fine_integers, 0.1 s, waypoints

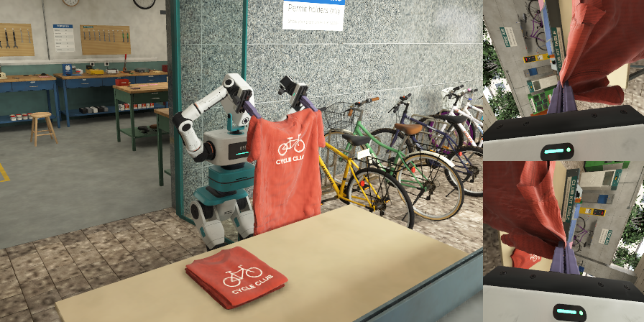R 506 -183 1342, 88 1 -47, 47 0 88, 3. L 506 191 1340, 88 0 -47, -47 0 -88, 3. Base. Camera 2045 -1393 1741, -77 56 -30, 58 81 2
50588,-18330,134167,15545,15644,9476,261,50556,19089,133967,-15635,15554,-9366,260,0,0,0

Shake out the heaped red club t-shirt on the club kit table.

50563,-18324,134025,15460,15633,9566,42,50477,19047,133822,-15669,15548,-9419,0,60,-1,0
